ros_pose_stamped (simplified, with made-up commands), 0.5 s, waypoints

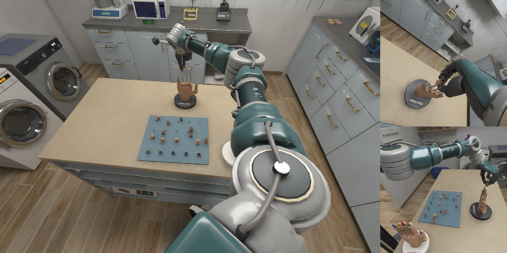R 649 -579 257, 1 -3 -100, 57 -82 3, 10, tips 15 35 124, 24 60 125, 7 59 125, -10 43 56, -22 42 51. Base. Camera 105 -61 716, 41 -44 -80, -73 -68 0
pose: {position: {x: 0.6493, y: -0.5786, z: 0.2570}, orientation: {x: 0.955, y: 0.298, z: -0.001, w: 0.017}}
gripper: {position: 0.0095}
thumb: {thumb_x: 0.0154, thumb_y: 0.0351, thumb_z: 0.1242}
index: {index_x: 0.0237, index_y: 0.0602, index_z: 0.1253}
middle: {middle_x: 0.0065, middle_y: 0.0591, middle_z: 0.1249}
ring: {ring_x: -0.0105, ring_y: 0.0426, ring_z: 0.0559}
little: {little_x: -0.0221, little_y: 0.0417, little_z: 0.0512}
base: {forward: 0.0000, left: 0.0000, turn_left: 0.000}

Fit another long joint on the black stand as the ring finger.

pose: {position: {x: 0.6450, y: -0.5749, z: 0.2465}, orientation: {x: 0.955, y: 0.297, z: 0.004, w: 0.019}}
gripper: {position: 0.0000}
thumb: {thumb_x: 0.0169, thumb_y: 0.0497, thumb_z: 0.1195}
index: {index_x: 0.0220, index_y: 0.0519, index_z: 0.1225}
middle: {middle_x: 0.0063, middle_y: 0.0524, middle_z: 0.1221}
ring: {ring_x: -0.0107, ring_y: 0.0428, ring_z: 0.0556}
little: {little_x: -0.0215, little_y: 0.0412, little_z: 0.0516}
base: {forward: 0.0000, left: -0.0001, turn_left: 0.000}
